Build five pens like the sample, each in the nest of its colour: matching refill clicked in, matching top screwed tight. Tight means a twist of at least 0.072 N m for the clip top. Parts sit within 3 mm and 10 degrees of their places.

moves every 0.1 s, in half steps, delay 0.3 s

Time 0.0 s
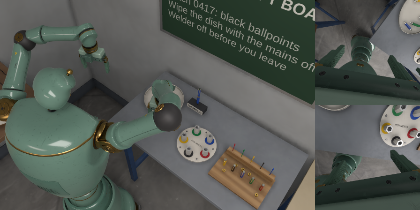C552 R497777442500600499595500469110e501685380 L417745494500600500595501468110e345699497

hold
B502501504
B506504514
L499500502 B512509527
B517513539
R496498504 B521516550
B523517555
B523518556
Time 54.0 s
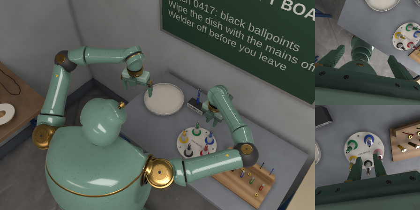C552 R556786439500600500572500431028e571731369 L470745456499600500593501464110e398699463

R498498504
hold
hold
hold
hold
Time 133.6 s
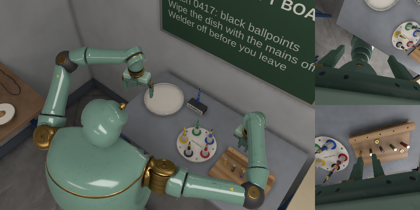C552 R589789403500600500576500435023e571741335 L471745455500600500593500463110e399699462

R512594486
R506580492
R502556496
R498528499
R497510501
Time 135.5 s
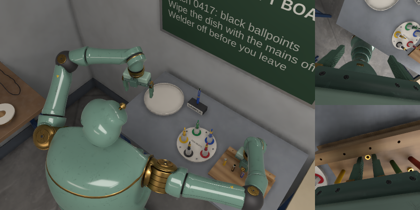C552 R595823397500600500575500434023e571743333 L471745455499600500593501463110e399699462

hold
R500498500500500500478
hold
hold
hold
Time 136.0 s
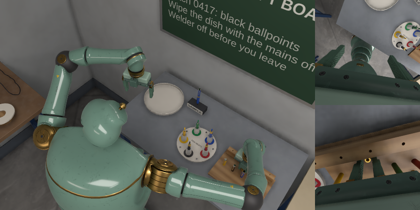C552 R594826397500600500575500434023e571745333 L471745455499600500593501463110e399699462

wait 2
R497474501
R496446503
R492420507
R485408513
R477402524
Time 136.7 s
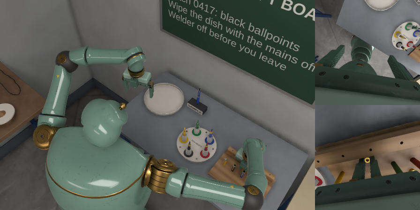C552 R594822397500600500575500434013e571744333 L471745455499600500593501463110e399699462

R467408535
R454422547
R444432559
R437448567
R433462572
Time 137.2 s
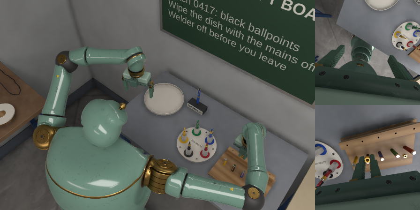C552 R589799403500600500575500434013e571741332 L471745455499600500593501463110e399699462

R429476576
R428486578
R426496577
R426502577
R426510577
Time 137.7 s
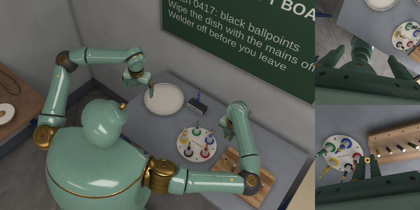C552 R572788422500600500575500434013e573747349 L471745455499600500593501463110e399699462

R429514576
R429520574
R435524568
R448526555
R463522538
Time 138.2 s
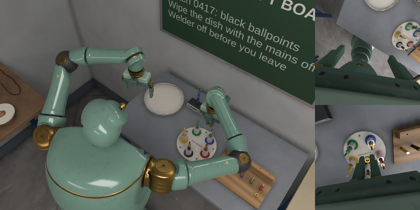C552 R553790442500600499575499434013e570752372 L471745455499600500593501463110e399699462

R482514518
hold
hold
R501498498500498500500
R498498499
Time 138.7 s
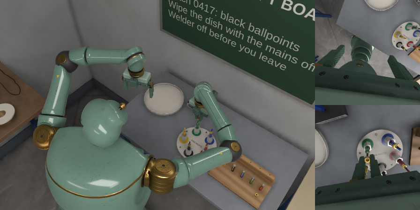C552 R543796453500600500575500434013e565755386 L471745455499600500593501463110e399699462

R498500499
R498510499
R500520500
R500526500
R498526499
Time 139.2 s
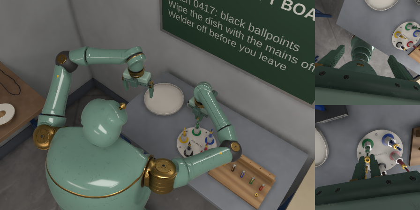C552 R543796453500600500576500435013e565755386 L471745455499600500593501463110e399699462

R498516499
hold
hold
hold
R501506498
